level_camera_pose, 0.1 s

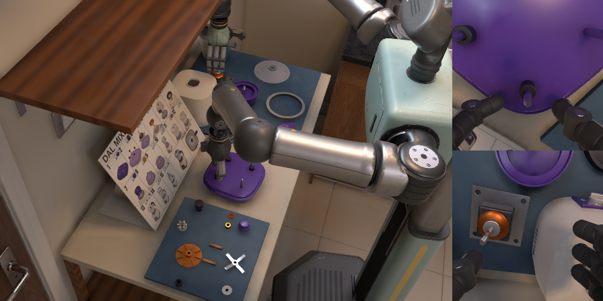R 22 1120 1465, 1 100 1, -13 1 -99, 81, tips 0 -50 145, 23 49 146, 0 49 146, -23 49 146. L 28 1209 1023, 0 100 1, 25 1 -97, 44, tips 0 32 144, 23 -103 129, 0 -30 146, -23 -101 131. Base. Camera 1291, 3 74 67, 100 -5 0
R506780616501600501487501401081t500500500i500500500m500500500r500500500 L507802506500600501525501403044t500500500i500500500m500500500r500500500 B500500500

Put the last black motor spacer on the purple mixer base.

R506780616501600501487501401082i500500499m500500499r500500499 L506793502500600501527501404044t500499500r500498498
